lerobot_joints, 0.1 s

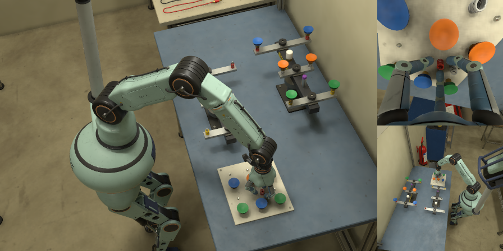R joints 37 44 92 7 38 -36, 425 -331 32, 1 0 -100, 99 -10 1, 30, tips 0 -23 146, 20 11 147, -20 11 147. Torso joints 287. Base. Camera 95 -1209 1597, 7 62 -78, 97 -23 -9
{"j1.pos": 36.6, "j2.pos": 43.6, "j3.pos": 92.0, "j4.pos": 7.0, "j5.pos": 38.4, "j6.pos": -35.9, "grip.pos": 21, "thumb_x.pos": 0.0, "thumb_y.pos": -23.4, "thumb_z.pos": 146.2, "index_x.pos": 20.0, "index_y.pos": 11.4, "index_z.pos": 146.8, "middle_x.pos": -19.8, "middle_y.pos": 11.5, "middle_z.pos": 146.5, "t1.pos": 287.5, "forward.pos": 0.0, "left.pos": 0.0, "turn_left.pos": 0.0}

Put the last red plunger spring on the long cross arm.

{"j1.pos": 36.6, "j2.pos": 43.6, "j3.pos": 92.0, "j4.pos": 7.0, "j5.pos": 38.3, "j6.pos": -35.9, "grip.pos": 20, "thumb_x.pos": 0.0, "thumb_y.pos": -21.4, "thumb_z.pos": 146.2, "index_x.pos": 17.6, "index_y.pos": 9.9, "index_z.pos": 146.8, "middle_x.pos": -17.8, "middle_y.pos": 10.4, "middle_z.pos": 146.5, "t1.pos": 287.5, "forward.pos": -0.1, "left.pos": 0.1, "turn_left.pos": 0.0}
